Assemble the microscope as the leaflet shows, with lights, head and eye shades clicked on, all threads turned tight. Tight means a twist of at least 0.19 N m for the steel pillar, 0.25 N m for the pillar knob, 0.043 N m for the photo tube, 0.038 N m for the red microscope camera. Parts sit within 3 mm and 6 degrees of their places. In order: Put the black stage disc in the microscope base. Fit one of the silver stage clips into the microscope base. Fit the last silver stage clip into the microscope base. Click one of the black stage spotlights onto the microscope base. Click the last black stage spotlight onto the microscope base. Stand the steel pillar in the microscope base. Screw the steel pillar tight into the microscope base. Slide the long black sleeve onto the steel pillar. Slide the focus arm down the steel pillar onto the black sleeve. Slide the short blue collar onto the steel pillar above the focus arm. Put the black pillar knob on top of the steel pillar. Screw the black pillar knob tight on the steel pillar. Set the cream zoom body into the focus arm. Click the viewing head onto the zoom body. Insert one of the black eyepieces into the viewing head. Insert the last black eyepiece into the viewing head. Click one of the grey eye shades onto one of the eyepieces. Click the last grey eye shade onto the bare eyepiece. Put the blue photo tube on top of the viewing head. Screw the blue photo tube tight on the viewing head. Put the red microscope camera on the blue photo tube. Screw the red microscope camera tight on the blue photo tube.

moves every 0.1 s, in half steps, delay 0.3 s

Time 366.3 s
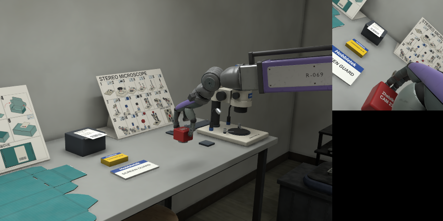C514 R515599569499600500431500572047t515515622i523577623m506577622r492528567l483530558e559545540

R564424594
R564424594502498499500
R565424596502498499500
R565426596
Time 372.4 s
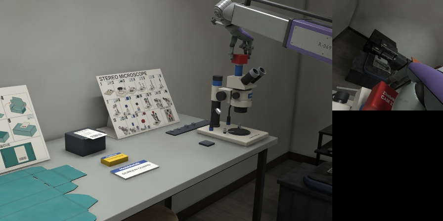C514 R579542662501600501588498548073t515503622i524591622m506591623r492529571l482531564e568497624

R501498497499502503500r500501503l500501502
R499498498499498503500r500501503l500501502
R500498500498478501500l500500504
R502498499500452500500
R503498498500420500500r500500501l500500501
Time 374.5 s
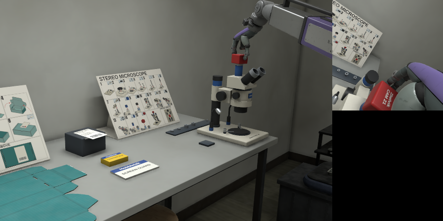C514 R579542662500600500448500586050t515515622i524580623m506580623r491531578l481532570e604498617

R499498498499604498500t501513498i499491499m499489498r500499496l502499496
R499498498502616499500i500491499r500499496l501499496
R499498498502618499500t500509499i500494500m500493499l501500498
R501498497502618499500t500503500i500499500m501499500r500500501l500500501
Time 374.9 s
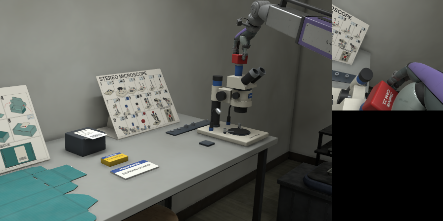C514 R579542662500600500476500597048t516516622i523579623m507579623r492530575l483531567e598498613

R499498498501614497500t500500499i500501500m500501500
R499498498501596497500t501500500i500502500m500501500r500501502l500500503
R499498498499570498500t500499500m500501500
R502498499499536498500i500501500m500501500l500501501
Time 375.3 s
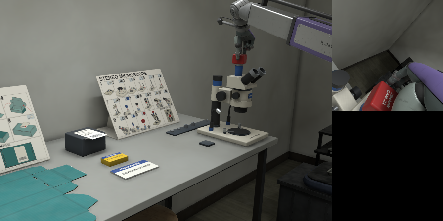C514 R579542662499600500553500585048t515515622i524578623m507578623r492530573l483530564e579497615

R502498499499514498500t500497500i500503500m500503500
Rt500493500i500508500m500508500r500500501l500501502
Rt500490500i500510500m500511500r500500502
Rt500488500i500511499m500511500l500501502
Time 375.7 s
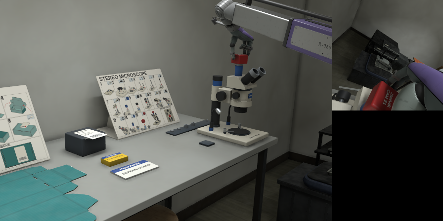C514 R579542662500600501588500548051t515514622i524580623m507581623r492531575l483531566e568497624

Rt500493500r500501501l500501502
Ri500504499m500504500l500501502
Rt500499500l500500502
R502498499500502500500l500500502
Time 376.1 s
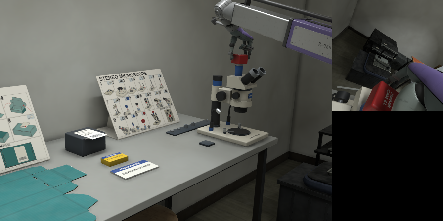C514 R579542662501600500588499548073t515503622i524591622m507592623r492531577l483532568e568497624

R502498499500494500500
R502498499500472500500
R501498497500444500500
R501498497498414501500
R503498498501392502500
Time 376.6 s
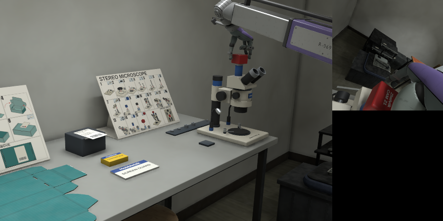C514 R579542662501600500588499548080t515500622i524595622m507596623r492532578l482532570e568497624

R503498498501384502500
R503498498501384502500
R502498499501382502500
R502498499502392503500t500503500i500497501m500498500
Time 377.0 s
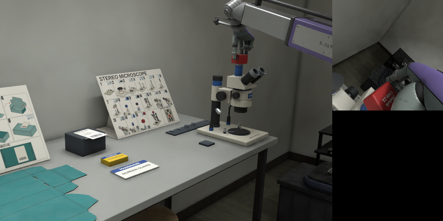C514 R578542662501600499551500586081t515499622i524595622m507596623r492532578l482532570e579497615

R502496499502412503500t500506500i500494501m500494500
R503496501502438503500t500509500i500491501m500491500
R503498501501466502500t500511500i500490501m500490500
Rt500509500m500489500
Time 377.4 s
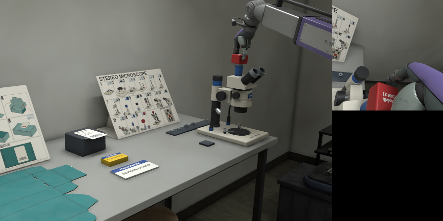C514 R578543662501600500475501597080t515500622i524594622m507595623r492532578l482532570e597498613

R501498497498496501500t500507500i500495500m500495500
Rt499505500m500495500
R502498499500498500500i500497500
R502498499500506500500t500496500i500501500m500499500
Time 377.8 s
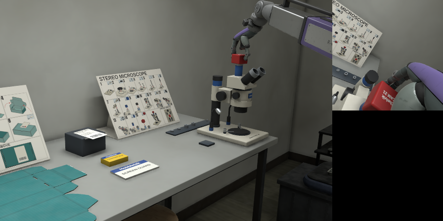C514 R579542662500600501448499586056t516512622i524583623m507583623r492532578l482532570e604498617

R502498499500528500500t500501499i500498500m500496499r500499498l500500499
R501498497500556500500t501508499i500495500m500493499r500499496l501499497
R499500498500586500500t501512498i499493500m499492498r500499496l502499496
R499500498500608500500r500499496l502499496
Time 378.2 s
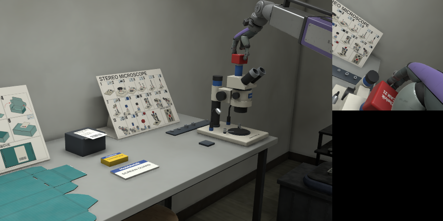C514 R579542662500600500449500586051t515514622i524581623m507580623r492532578l482532570e604498617

R499498498502618499500t501513498i499491499m500490498r500499496l502499496
R499498498502620499500t500508499i500495500m500494499r500499498l501500499
R499498498501620497500t500501500i500499500m500499500r500500501l500501502
R499498498501610497500t501500500i500501500m500501500r500501502l499500502
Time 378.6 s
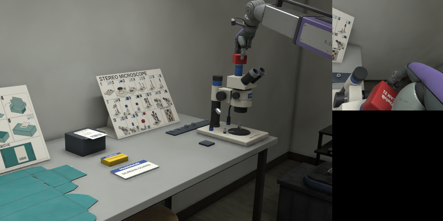C514 R579542662499600499498501600048t515516622i523579623m506578623r492531574l483531566e593498612

R499498498501590497500t500499500i500501500m500501500l499500502
R499498498499564498500i500502500m500501500
R502498499499532498500t500499500m500501500
Rt500496500i500504500m500504500
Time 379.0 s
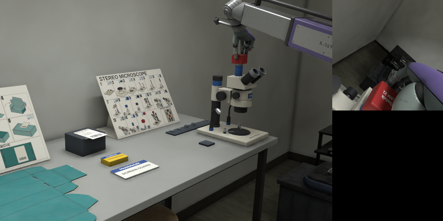C514 R579542662499600500571500571050t515514622i523579623m506579623r492530574l483531565e574497618

Rt500492500i500508500m500510500r500500501l500501502
Rt500489500i500510499m500512500r499500502l500501503
Rt500489500i500510499m500511500r499500502
Rt500494500l500501502
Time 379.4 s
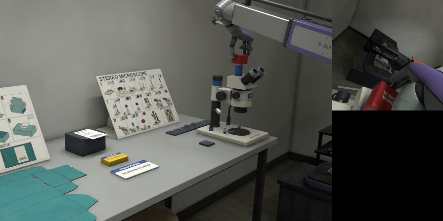C514 R579542662500600500588500548054t515513622i523582623m506582623r492531575l482530566e568497624

Rr500500501l500501502
R502498499500502500500t500499500
hold
R502498499500492500500
